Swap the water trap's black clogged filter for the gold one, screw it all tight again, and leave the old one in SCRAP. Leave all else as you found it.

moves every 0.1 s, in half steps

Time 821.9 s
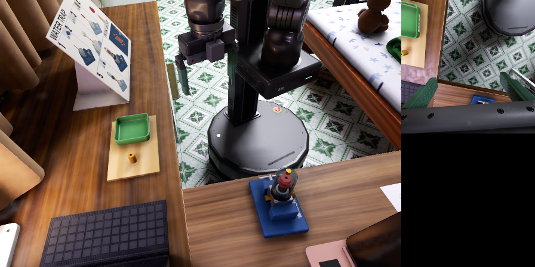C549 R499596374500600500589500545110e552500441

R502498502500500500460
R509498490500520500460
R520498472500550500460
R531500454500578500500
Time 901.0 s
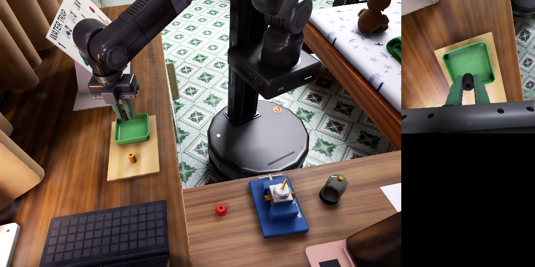C549 R439627382500600500600500494018e511527423

hold
R502514500
R502534500
R500556502
R500568502
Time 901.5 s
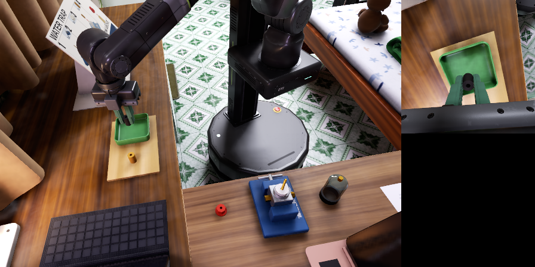C549 R439634382500600500600500494018e509529421

R502566502
R502554500
R502536500
R502542500
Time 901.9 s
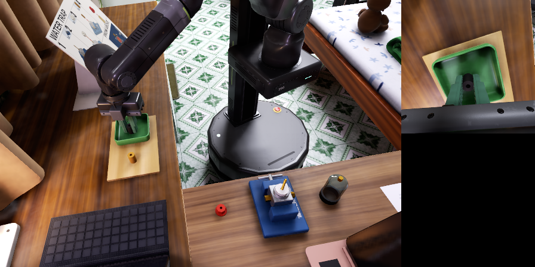C549 R439642382500600500600500494018e507533419

R502542502
hold
hold
R502526502
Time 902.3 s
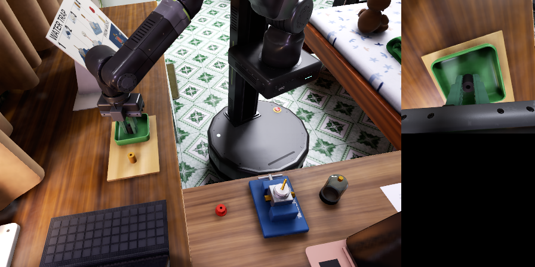C549 R439642382500600500600500494017e507533419

R502516502
R502506502
R502498502
R502496502
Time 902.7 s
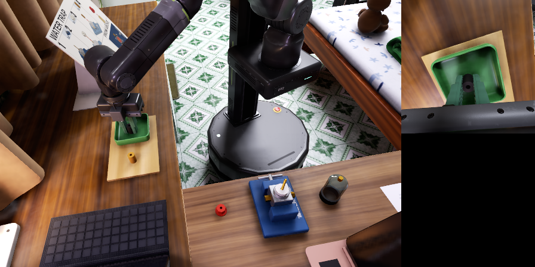C549 R439642382500600500600500494017e507533419

hold
hold
hold
hold
R502496502
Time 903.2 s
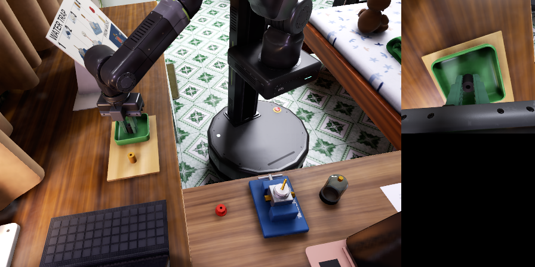C549 R439642382500600500600500494017e507533419

hold
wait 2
R502500500500500500520
hold
hold
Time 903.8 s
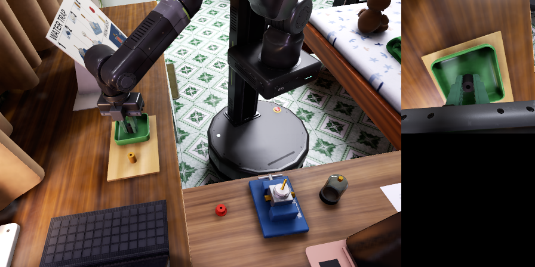C549 R439642382500600500600500494017e507532419

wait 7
R500500502
hold
hold
hold
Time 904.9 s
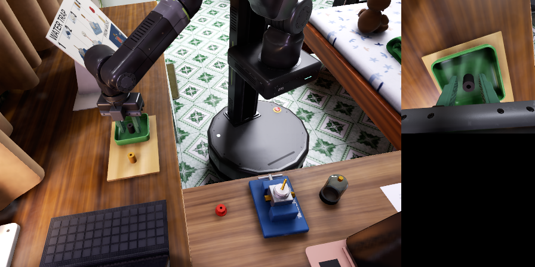C549 R439642382500600500600500494037e507533420

R502482500
R502464498500500500503
R504446487
R509438468
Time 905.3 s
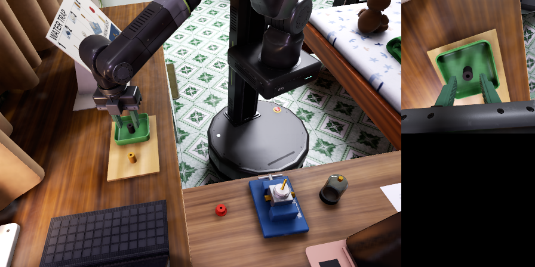C549 R439635381500600500600500494040e509530420

R514454437
R520480412
R521498407
R519502418
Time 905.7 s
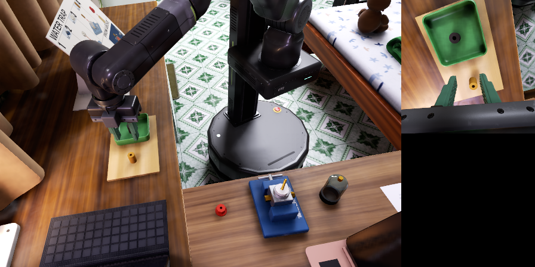C549 R443630362500600501600500494040e512534413

R513510445
R507518468
R504512487
hold
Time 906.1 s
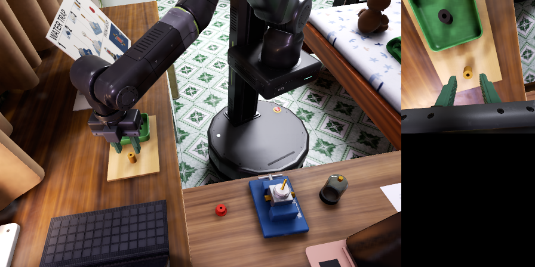C549 R445632355500600501600500494040e512538408

hold
hold
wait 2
R500512502
R500528502
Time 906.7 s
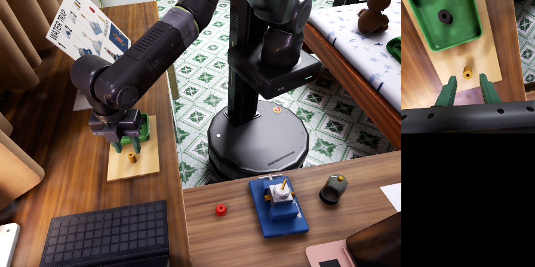C549 R445632355500600500600500494040e512539408

R500538502
R500536500
R500530502
R502520502
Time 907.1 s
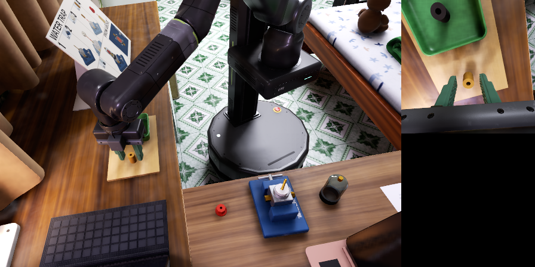C549 R444641355500600500600500494040e511542406

R502508502
hold
hold
R500498500498500500460
hold
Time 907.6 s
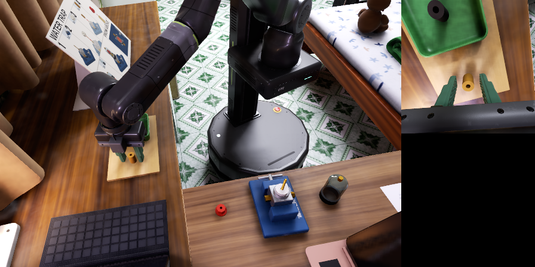C549 R445642355500600500600500494040e510542406

hold
R502498502
hold
hold
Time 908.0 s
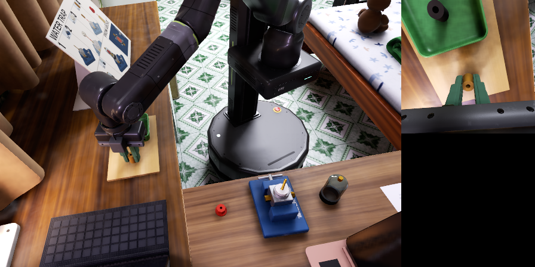C549 R445642355500600500600500494018e510542406

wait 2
R500480502
R500458502
R504430501500496500500
R510412498502490500500
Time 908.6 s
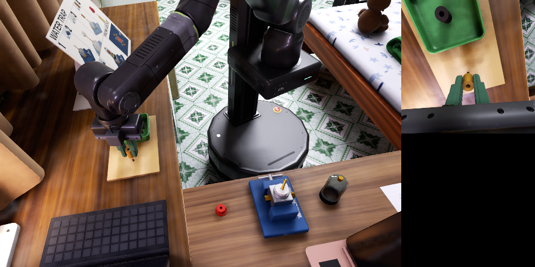C549 R445637355500600499600500494018e512539408

R529398489500484500500
R550400482500480500500
R574414471500478500500
R591432464500478500500
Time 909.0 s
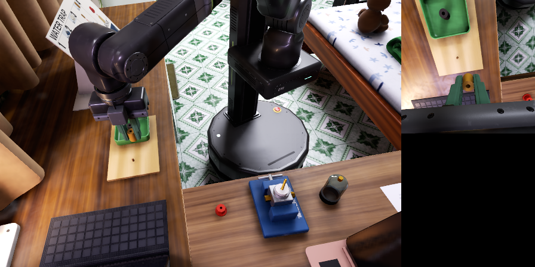C549 R455614351500600500600500509018e521529411

R603450460500478500500
R609466459500478500500
R610478457500478500500
R610486455500478500500
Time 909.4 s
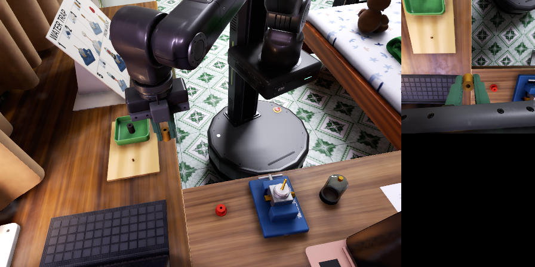C549 R478606342499600500597501526018e535521411

R612492457500478498500
R612496457500478498500
R612498457500478500500
R612498457500478500500
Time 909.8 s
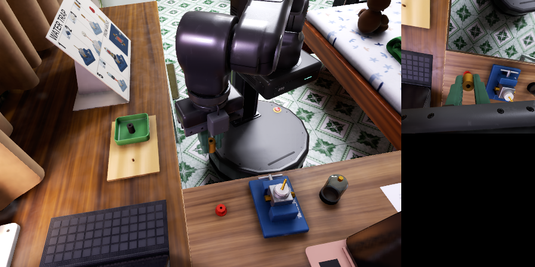C549 R502605332499600500591500541018e547519409

R612498457500478498500
R610498457500478498500
R605500460500478500500
R594504466500482500500
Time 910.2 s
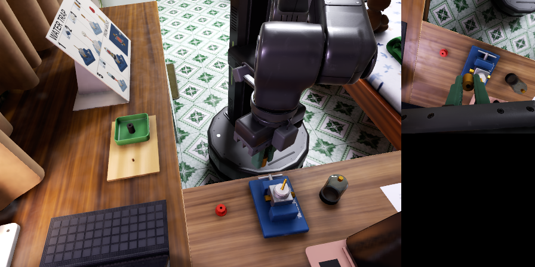C549 R523605324500600500584500554018e558519406

R565514477500486498500
R536522488498490498500
R515516495
hold
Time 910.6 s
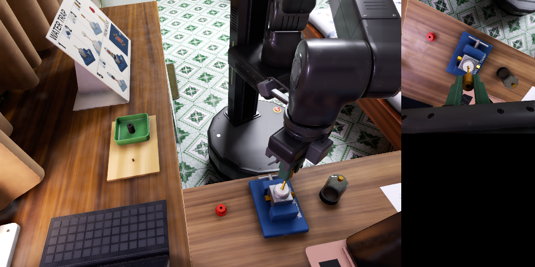C549 R536609319500600500578500562018e562521403

R501498504500500500500
hold
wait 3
R500496502
hold
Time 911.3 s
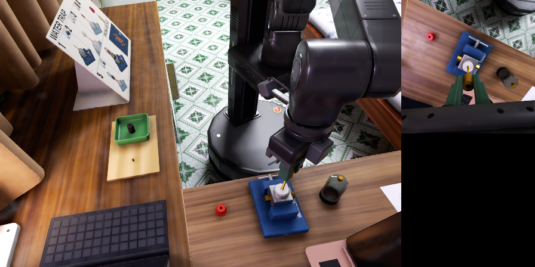C549 R536609319500600500578500562018e562521403

hold
R501498504
hold
R501502504
R501510504
R500514502
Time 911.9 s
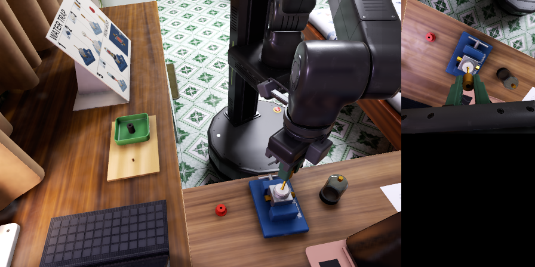C549 R536610319500600500578500562018e562521403

R500514502
R500514502
R500516502
R501524504
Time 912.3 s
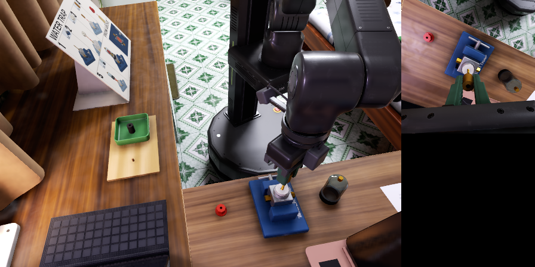C549 R536613319500600500578500562018e561522402

R501536504
R500538502
R500532502
R501520504
